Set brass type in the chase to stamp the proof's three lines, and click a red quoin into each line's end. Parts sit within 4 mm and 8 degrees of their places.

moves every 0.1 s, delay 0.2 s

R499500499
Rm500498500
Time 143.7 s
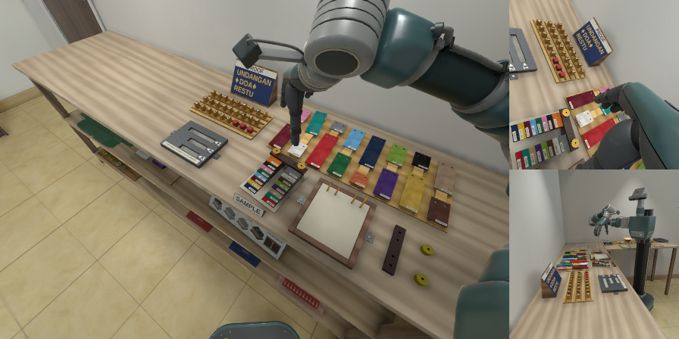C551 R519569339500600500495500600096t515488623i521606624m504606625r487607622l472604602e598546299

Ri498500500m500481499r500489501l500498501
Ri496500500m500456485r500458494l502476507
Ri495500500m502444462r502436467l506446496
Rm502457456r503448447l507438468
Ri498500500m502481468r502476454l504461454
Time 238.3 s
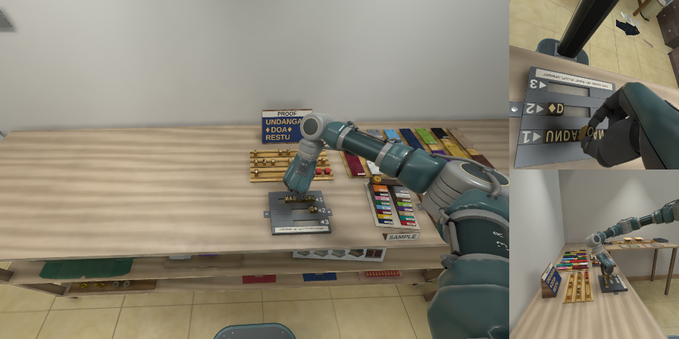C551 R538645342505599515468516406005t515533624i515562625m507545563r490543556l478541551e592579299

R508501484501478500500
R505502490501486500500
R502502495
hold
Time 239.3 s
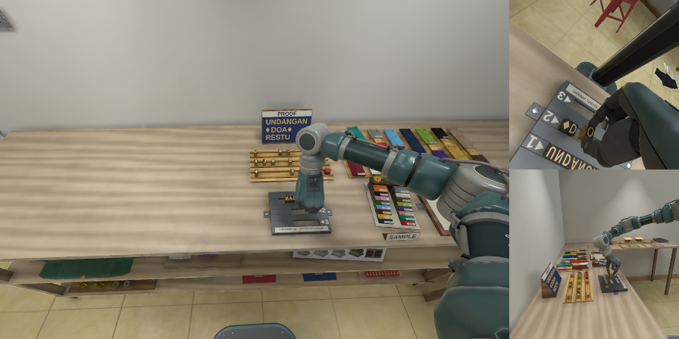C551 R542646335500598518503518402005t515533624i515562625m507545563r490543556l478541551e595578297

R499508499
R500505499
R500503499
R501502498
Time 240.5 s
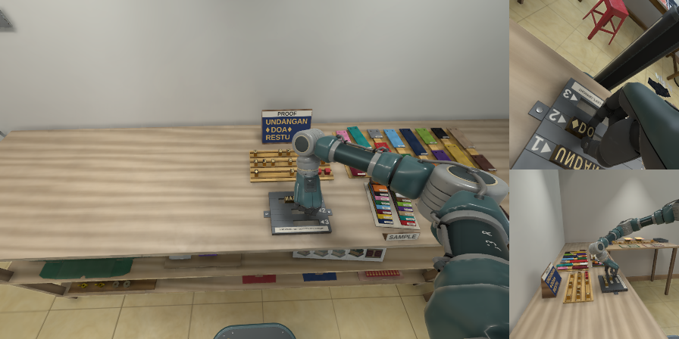C551 R543653335502600501503501400005t515533624i515562625m507545563r490543556l478541551e587582301

hold
R499500499t501508498i501493498
Rt500503499i500498499
R500501499t500499500i500501500
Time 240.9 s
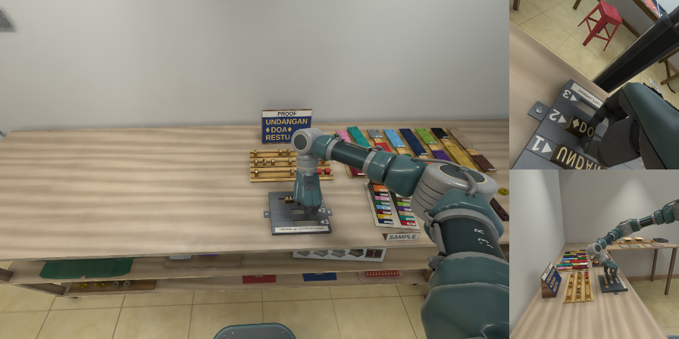C551 R543653335501600500503500400005t515533624i515562625m507545563r490543556l478541551e587582301

R500500499t500498500i500501500
R499497499t500498500i500501500
R499492499t500497500i500502500
R499488499
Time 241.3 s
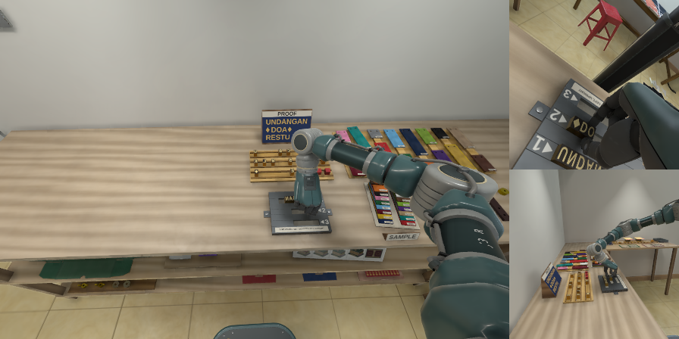C551 R543654335501600500503500400008t515531624i515563625m507545563r490543556l478541551e587582301

R500485500t500497500m500500502r500499502l500499502
R500484503500505499500m500499506r500498504
R501486507500511499500i500501500r500499503l501498505e503492501
R503491513500521500500t500499500r500499506l501499503e503495500
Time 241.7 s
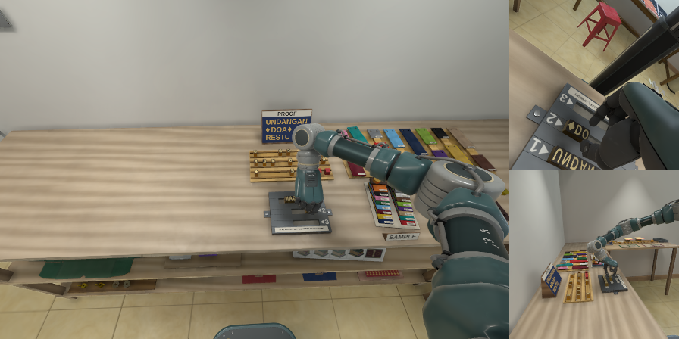C551 R543648336502600500501500400012t515528624i515565625m507544565r490542558l478541553e588580301

R505496520500530500500m500498504r500499505e502499499
R506498524500536500500m500498504r500500504l500500502e502502498
R505499525500537500500r500500502e503502496
R506500524501538500500m500500502r500500502e505502496
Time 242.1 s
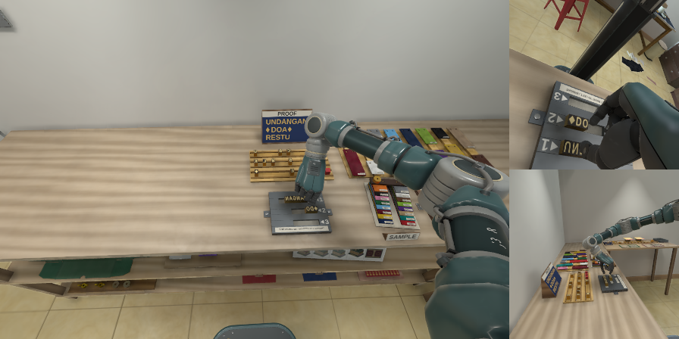C551 R545645342502600499469500405012t515527624i515566625m507543570r490541563l479540556e589579301

R506500524501538500500l500500502
R506499524501538500500m499501501r500500502
R505499525501537500500
R506500525501537500500m500501501l501500501
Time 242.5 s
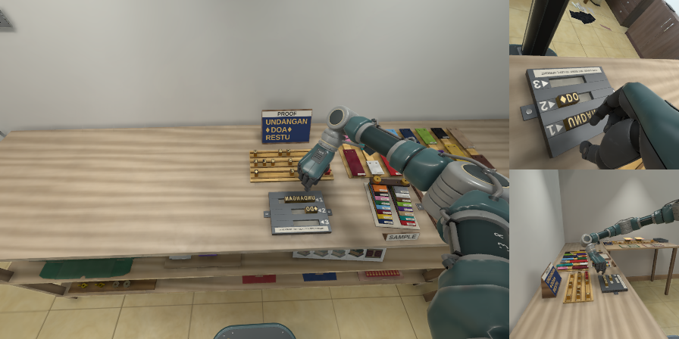C551 R548645355501600498419500441012t515527624i515566625m507542573r490541565l478539558e592580298

R506500524501537500500m500501501e510500492
R506499524501538500500e511498492
R505499524501538500500m500501501
R505499524501538500500
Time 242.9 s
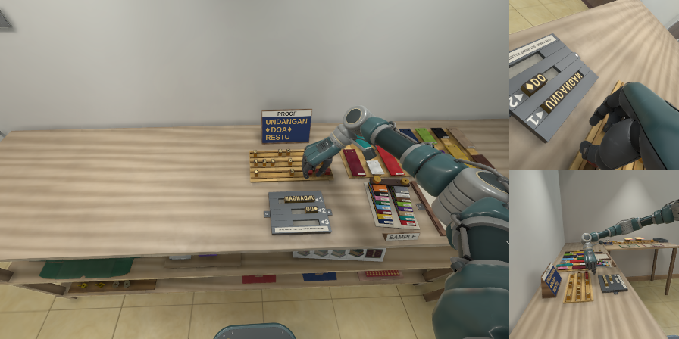C551 R550646364500600499401500485013t515527624i515566625m506543573r490541566l479539559e595580296

R505500524501537499500
R505499524501537499500
R505499524501538500500e506492498
R505499524501538500500e503490502
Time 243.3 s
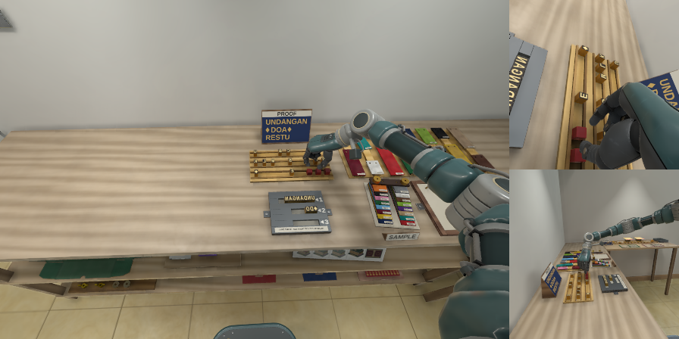C551 R553646376499600499411500546013t515527624i515566625m506544574r490541566l479539559e599580292

R505499524501538499500
R504500524501537499500
R503500524501537499500
R504500522500535499500
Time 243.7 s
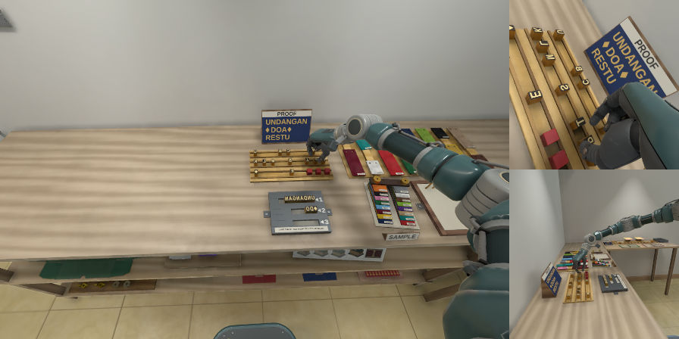C551 R556646386499600500443499582013t515527624i515566625m506544574r490541566l479539559e600576292

R503500520500530499500
R503501514500522499500
R501501508501514499500
R500500503501507499500
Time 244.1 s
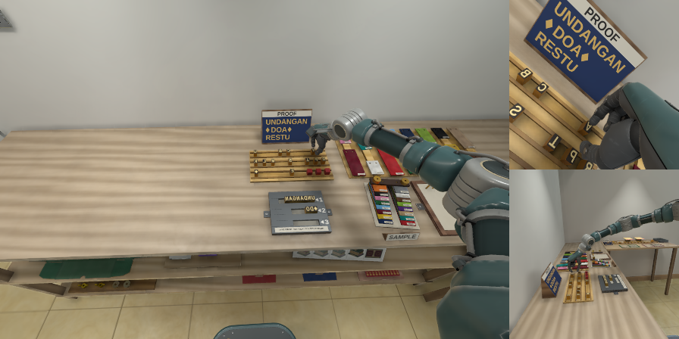C551 R558646395499600500486500599013t515527624i515566625m506544574r490541566l479539559e596575297

hold
hold
hold
hold
hold
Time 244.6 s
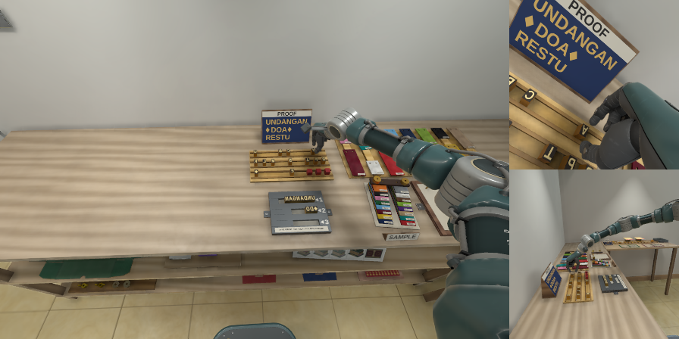C551 R558646397500600501495499600013t515527624i515566625m506544574r490541566l479539559e594575299

R499499498
hold
R499499498
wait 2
R499504503
R499510507
R499514506
R499514502
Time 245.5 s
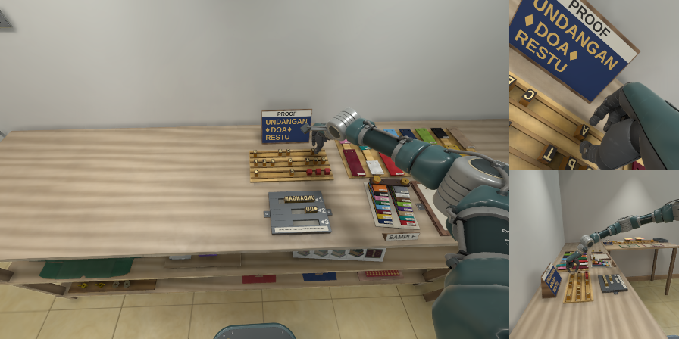C551 R558648399500600501495499600013t515527624i515566625m506544574r490541566l479539559e592577300

R499508499
R499502499
R499499499
hold
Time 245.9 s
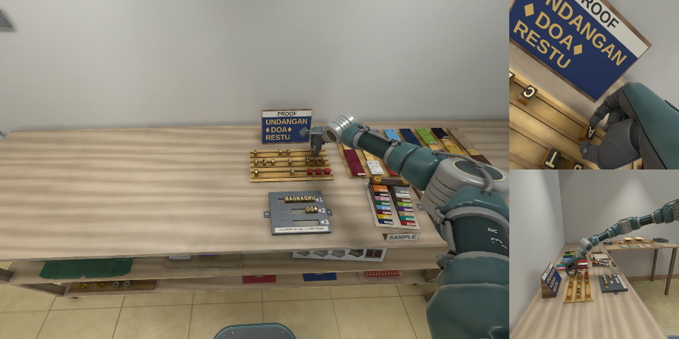C551 R558652399500600501495499600013t515527624i515566625m506544574r490541566l479539559e590579300

Rt500502500
Rt500504500i500497500
R499500499
Rt500504500i500497500
Rt500503500i500497500
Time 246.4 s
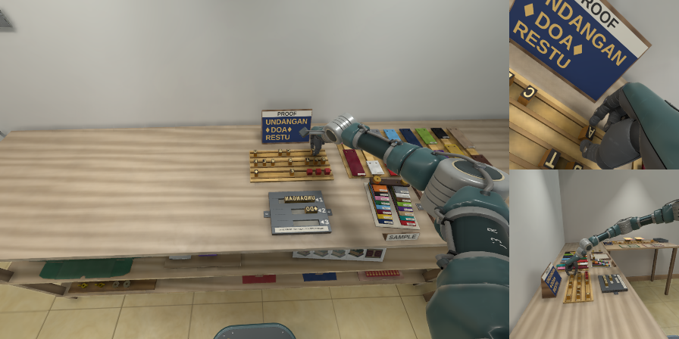C551 R558652399500600501495499600010t515530624i515565625m506544574r490541566l479539559e590579300

Rt500503500i500497500
R499498498t500498500i500496500
R499495498t500502499i500498499
R499492499t501507498i501495498m500500498r500500498l500500499
R499488499t501513496i501492497m500500497r500500497l500500497
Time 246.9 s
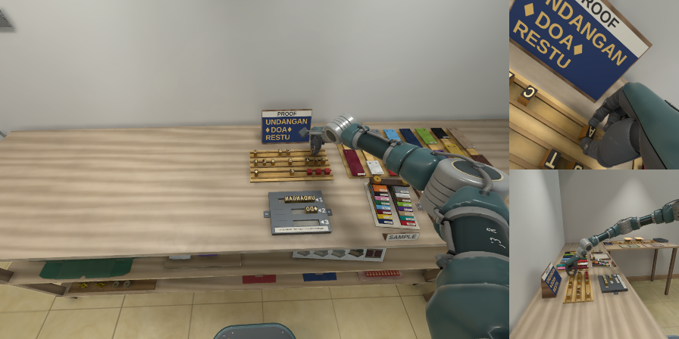C551 R558652399500600501495499600007t515531624i515562625m506544574r490541566l479539559e590579300

R499485498t501512497e503491501
R498485495500495500500t501510497i501491497m500500497r500500497
R496488491499489500500m500500497r500500497l501501498
R495492483498479500500m500500497l501501498
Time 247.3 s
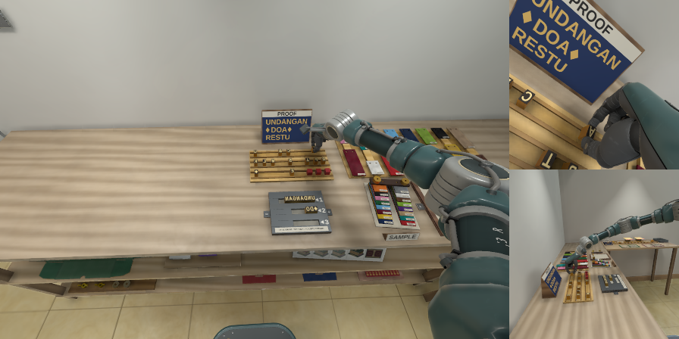C551 R558648399500600501494499600005t515533624i515562625m507544572r490541564l479539557e592575300

R492495477498470500500m500500497r500500497l501501498
R492498473498464500500m500500497r500500497l500500498
R490499472498462499500
R490499472498462499500m500500497r500501497l500500498
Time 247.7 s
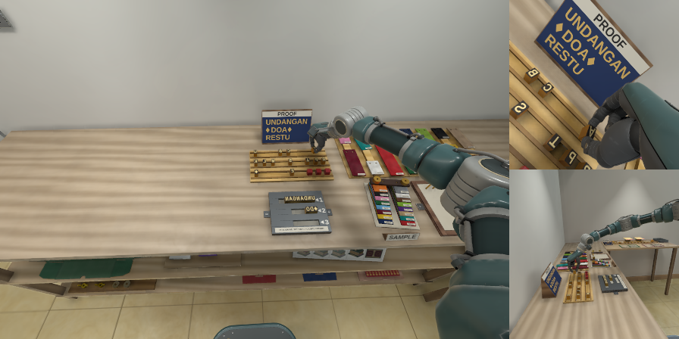C551 R556645392501600499461502592005t515533624i515562625m507544568r490541560l479540554e597575296

R490499471498462499500
R491499471498462499500
R491499471499461498500m500501498r499501499l500501499e495503504
R490499471499461498500e494501505
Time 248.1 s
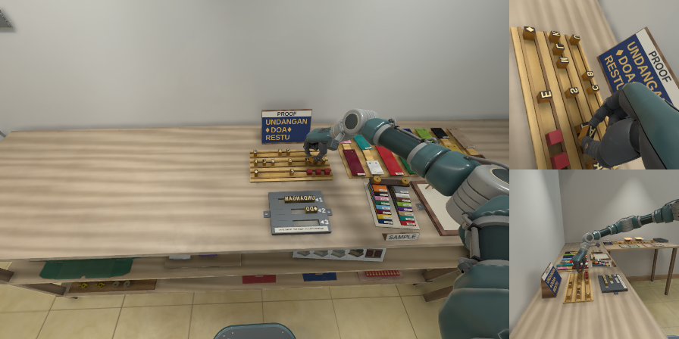C551 R552645380504600497419505558005t515533624i515562625m507544565r491541557l479540552e598578294

R490499471499462498500e493500507
R490499471499462498500
R490499471499462498500
R491500471499462497500
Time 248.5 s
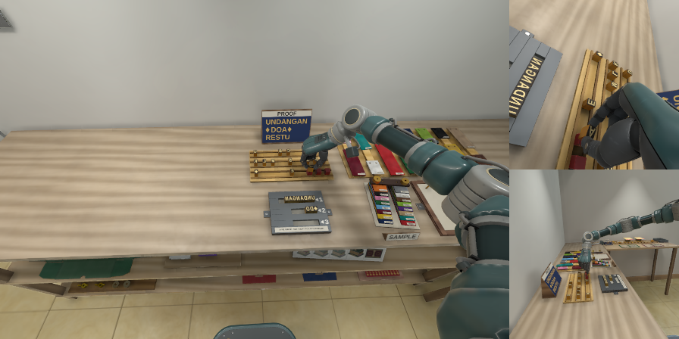C551 R549645370507600499401508513005t515533624i515562625m507545563r490542557l478541551e596577295

R491500470500462497500
R491499470501462497500
R491499470501462498500e496496505
R491500471501462498500
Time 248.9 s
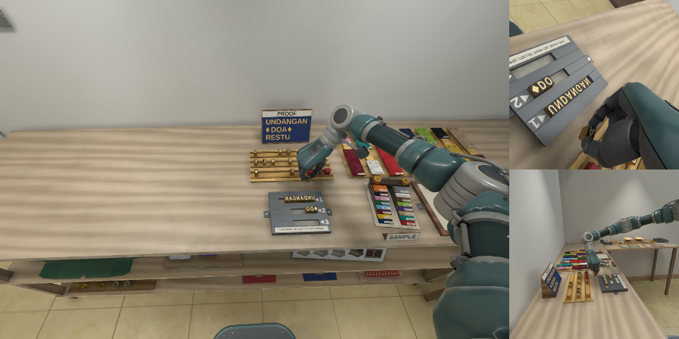C551 R545645357510599505412511453005t515533624i515562625m507545563r490542557l478541551e594578297

R491499471501462498500
R491499471501462498500
R492500472502463499500
R492501474502466499500e499497502
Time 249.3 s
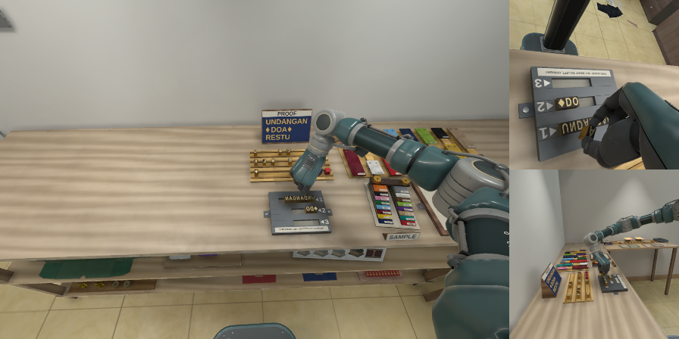C551 R542645346508599513451515414005t515533624i515562625m507545563r490542557l478541551e593576299

R494503476501470499500e499497502
R495504483501478500500
R496505489501487500500
R498504494500494500500
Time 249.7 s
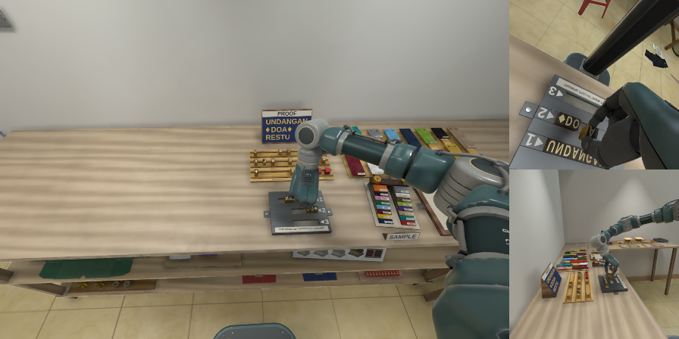C551 R539645337503598518491518402005t515533624i515562625m507545563r490542557l478541551e593575299

hold
hold
hold
R500502501500499500500
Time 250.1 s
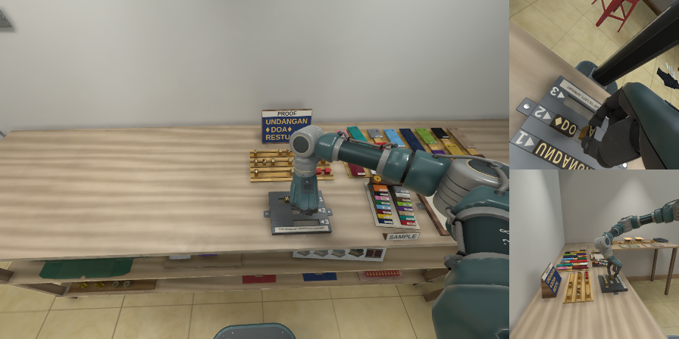C551 R539647334500598518504518402005t515533624i515562625m507545563r490542557l478541551e593576299

R501506502499498500500
R501508501
R501507499
R500505498
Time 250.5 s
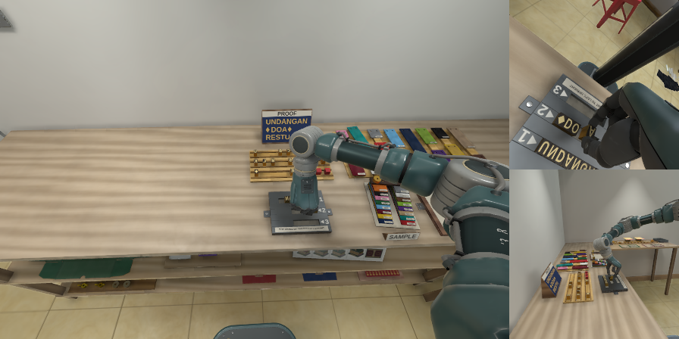C551 R539649335500598517505517402005t515533624i515562625m507545563r490542557l478541551e592577299

R500504498
R500502498
R500501498
R500501499496500500500
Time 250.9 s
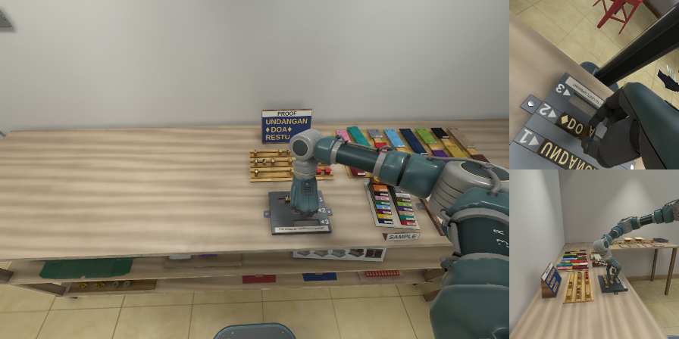C551 R539651334500598517505517402005t515533624i515562625m507545563r490542557l478541551e592578299

R500503502492500500500
R500504504488500499500
R500504504486500499500
R500501503490500499500
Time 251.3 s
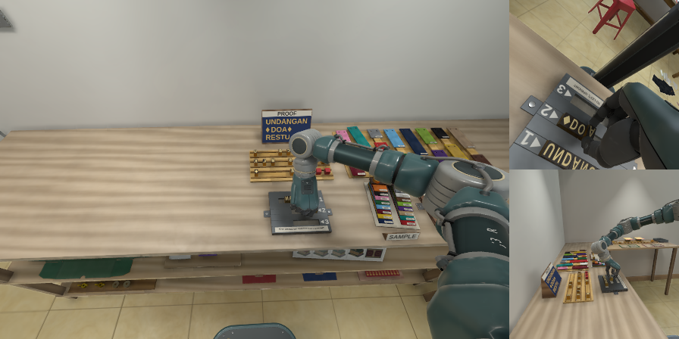C551 R540653335500600507505507400005t515533624i515562625m507545563r490542557l478541551e588580301

hold
R500499499
hold
hold
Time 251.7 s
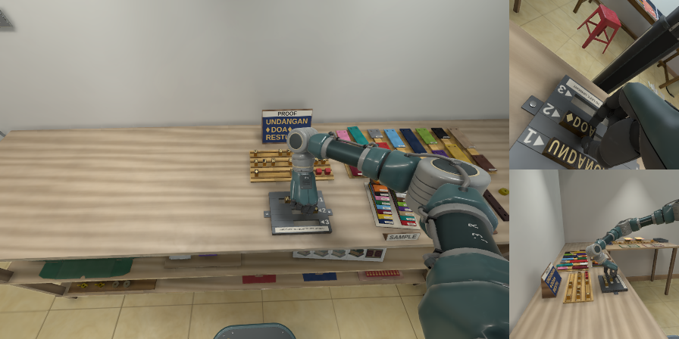C551 R540653335501600498505498400005t515533624i515562625m507545563r490542557l478541551e584581303

hold
hold
R500500499
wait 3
Rt500504499i501495499
R499500499t501500500i500499500
Rt500499500i500501500
Rt500498500i500502500
R500497499
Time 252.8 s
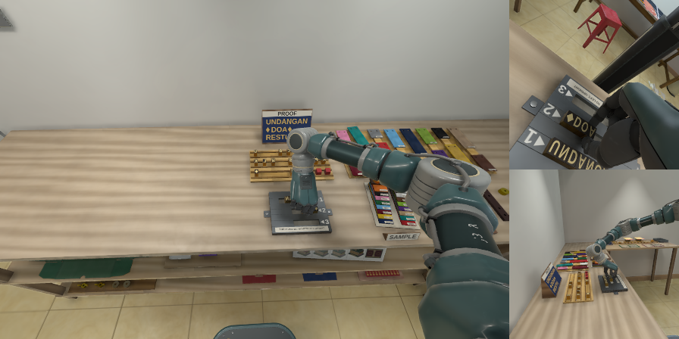C551 R540653336501600498505498400006t515533624i515563625m507545563r490542557l478541551e585581303

R499493499
R499488499t500498500m500500502r500499501l500499501
R499485500500501500500t501497500i500501500m500499505r500500503l500499504
R497484502500505500500m500497505r500499504l500499503
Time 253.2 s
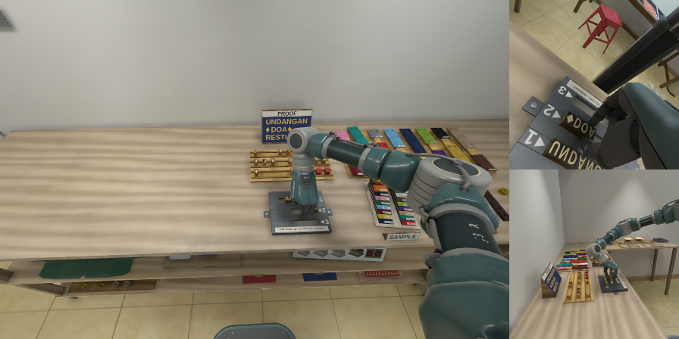C551 R540652335501600498505498400009t515531624i515565625m507545563r490542557l478541551e585580303

R494486503500511500500t500497500i499501500m500497505l501499506
R490491507500521500500i500501500m500498504r500499506e502497499
R487496511500531500500t500499501m500500502e502500498
R484499513500536500500m499500502l500500502e503504496
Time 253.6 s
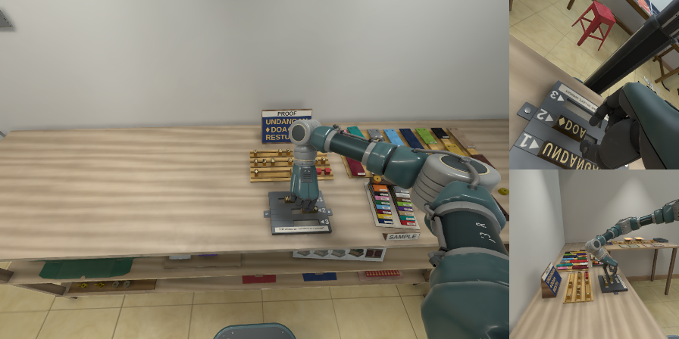C551 R539646337501600498494498400011t515528624i515566625m507542569r490541561l478540556e586578303

R484500513500538500500m499500502r500500502e506504494
R484499513501538500500m500500502
R484499513501538500500m500501502
R483499513501538500500
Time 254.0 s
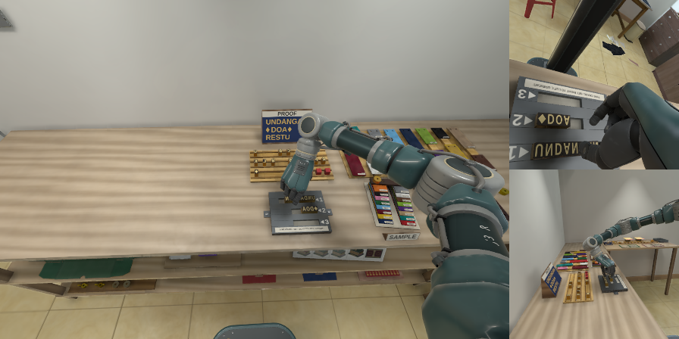C551 R533646342500600498451498413012t515527625i515567625m506542571r490540565l478539559e587579302

R483499513501539500500
R483499514501539500500m500501501e513499490
R483500513500538500500m500501501
R483499513501538500500m500501501
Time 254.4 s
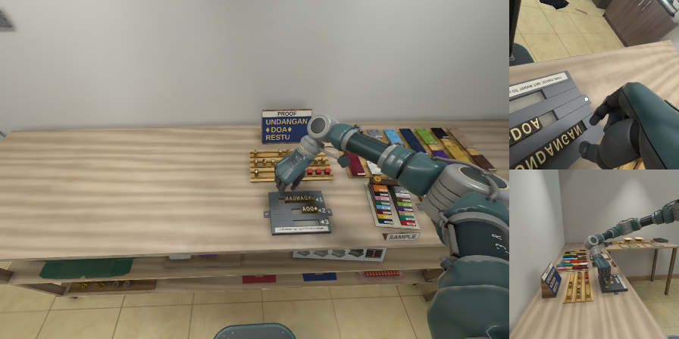C551 R527645348499600499412499453013t515527625i515567625m506542573r490540566l478539559e592581298

R483500513501538499500
R483500513501538499500
R483500513501538499500e503492501
R484499513501538500500e500496502
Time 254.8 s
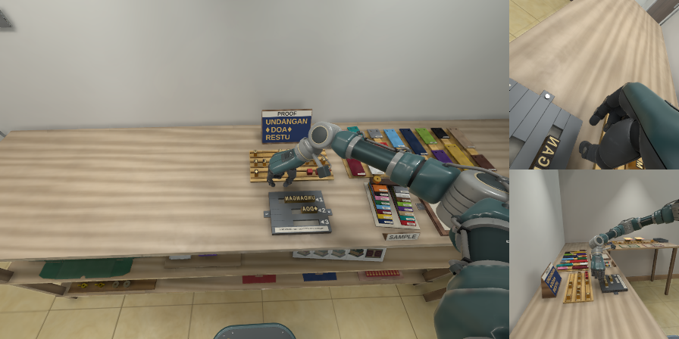C551 R520646354499600499400499506013t515527625i515567625m506543574r490540566l478539559e596580295

R483499512501537500500e495510500
R483499512500537500500e489523499
R483500513500538500500
R483500514501539499500
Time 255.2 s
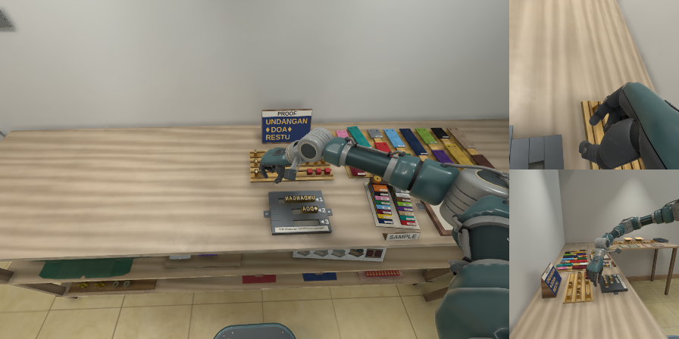C551 R514646360500600500418500557013t515527625i515567625m506543574r490540566l478539559e596580295

R483499514501539499500
R484499513501536499500
R486501511500532499500
R490502507500524499500
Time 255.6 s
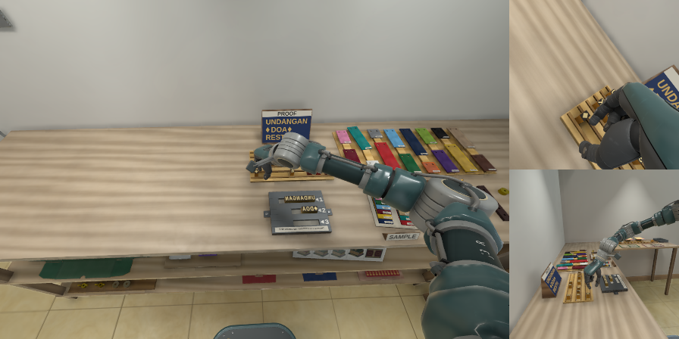C551 R507646366499600500460500592013t515527625i515567625m506543574r490540566l478540559e587589298

R494501504500516499500
R497501501500508499500
hold
hold
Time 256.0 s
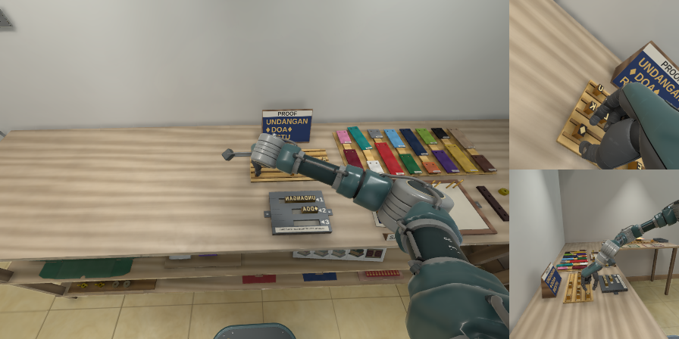C551 R503646370500600500496500600013t515527625i515567625m506543574r490540566l478539559e576595301

hold
R499505503
R498511507
R498515505
R499514502
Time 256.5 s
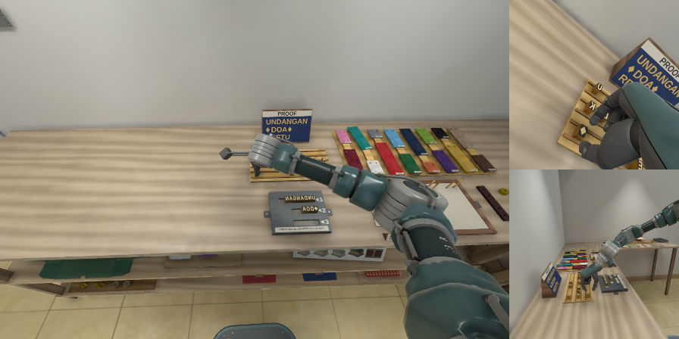C551 R503647371500600500497500600013t515527625i515567625m506543574r490540566l478539559e575595302

R500509499e500500500
hold
hold
hold
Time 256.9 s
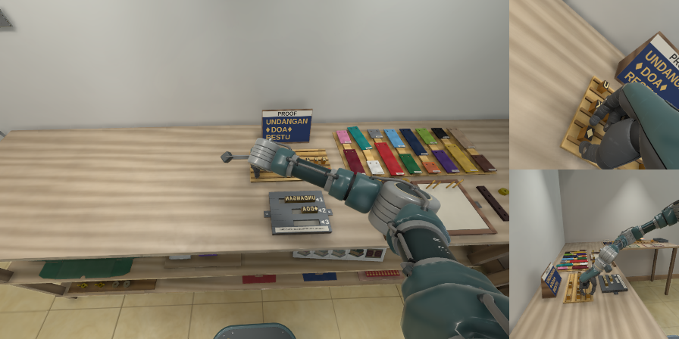C551 R502653372500600500497500600013t515527625i515567625m506543574r490540566l478539559e574596302

Rt500504500i500499501
R499500499t500506500i500497501
Ri500496500
R499500499t500506500i500493500
Rt500501500i500493500
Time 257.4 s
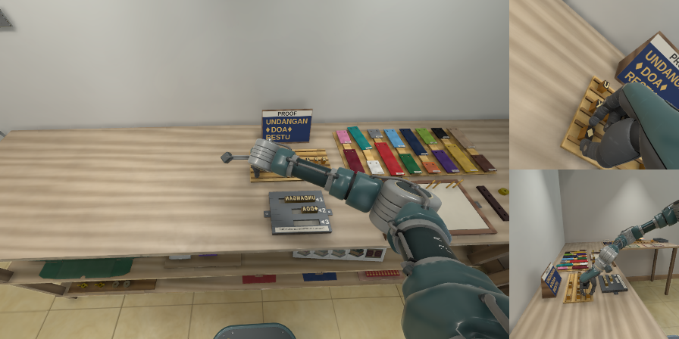C551 R502653372500600500497500600008t515532625i516565626m506543574r490540566l478540559e574596302

Rt500502499i500498499
R499497499t501506498i501495498m500500499r500500499
R499493499t501512496i501492496m500500497r500500497l501500498
R500487500t501514496i502489496
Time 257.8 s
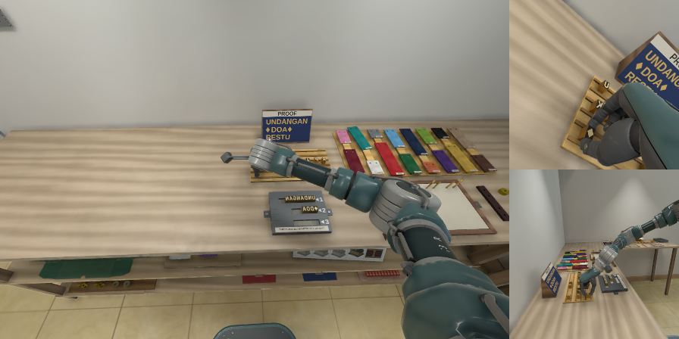C551 R502652372500600500497500600006t515532625i515562626m506543574r490540566l478539559e574596302

R500485499500499500500m500500497r500500497l501500497
R501485497500495500500t501512497m500500497r500500497
R503487495500489500500m500500497l501500498
R507491490499479500500m500500497r500500497l500500498
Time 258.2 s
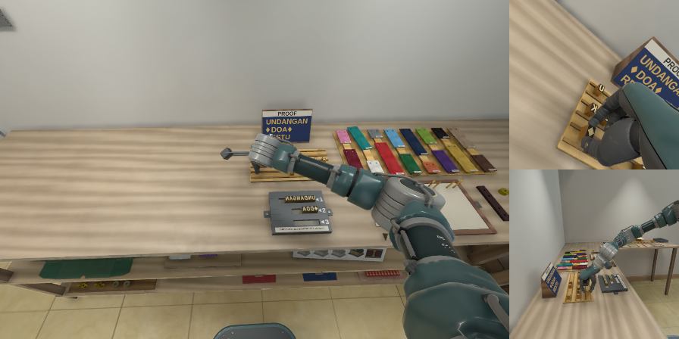C551 R503648372500600500496500600004t515534624i516562625m506544571r490540563l479540557e575594302

R511495486498469500500
R512498484498464500500m500500497r500501497l500500498
R512499484498462500500
R512499483498462499500m500500497r500501497l500501498
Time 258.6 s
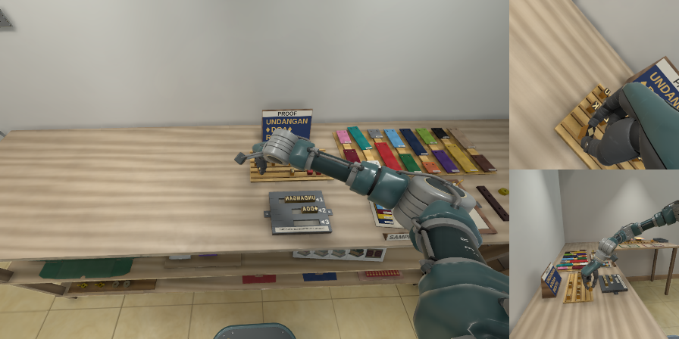C551 R507645367501600498456502590004t515534625i516562625m507544567r490540559l479540554e586589299

R513499483498462499500
R513499483498461499500m500501498r500501498l500501498
R513500483498461499500
R512500483499461498500e501495501
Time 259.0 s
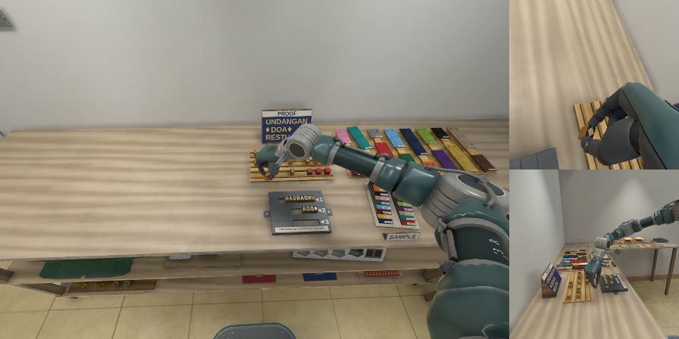C551 R512645361504600497419505559004t515534624i516562625m507544564r490541557l478541552e592584297

R512499483500461498500m500501499r499502499l500501499e498497503
R512499483500461498500e496499504
R513500482499462498500e494500505
R513500482500462498500e493499506
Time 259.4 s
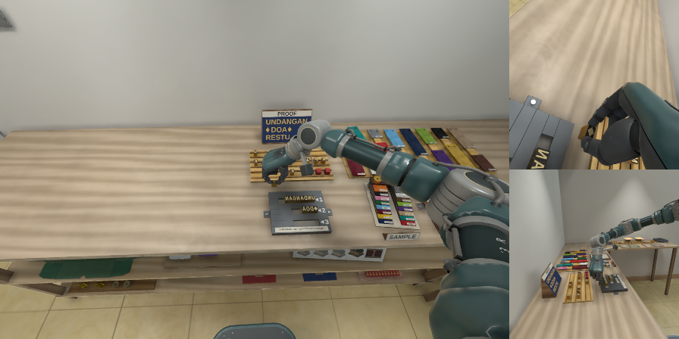C551 R518645355508600499401508507005t515534624i516562625m507545563r490543556l478541551e593582297

R513499482500461498500e492498507
R513499482501461498500e493497507
R513499483501462498500
R513500482502462497500
